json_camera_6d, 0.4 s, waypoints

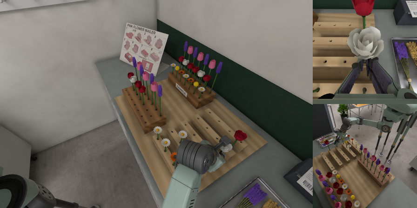R 239 200 541, 58 28 76, 48 64 -60, 5. Base. Camera 645, -2 -68 -74
{"arm": {"position": [0.239, 0.200, 0.541], "rotation": [0.655, -0.717, -0.238, 0.481, 0.639, -0.601], "gripper": 0.005}, "base": [0.000, 0.000, 0.000]}

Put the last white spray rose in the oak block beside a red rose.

{"arm": {"position": [0.239, 0.196, 0.538], "rotation": [0.656, -0.717, -0.237, 0.481, 0.638, -0.601], "gripper": 0.005}, "base": [0.000, 0.000, 0.000]}
